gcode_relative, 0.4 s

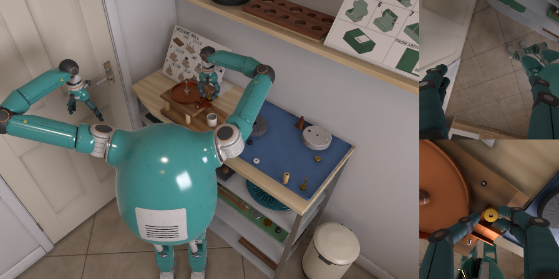R 498 -149 155, 0 0 -100, -8 -100 0, 29, tips 0 -24 146, 12 22 146, -12 22 147. L 251 378 239, 0 -1 -100, -35 -94 1, 126, tips 0 75 145, 12 -74 147, -12 -74 147. Base. Camera -796 -186 1198, 69 2 -73, 2 -100 0

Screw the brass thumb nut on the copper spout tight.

T1 G91 G1 X-0.1 Y-0.1 Z-6.4 A0.1 B0.0 C1.4 S28.8
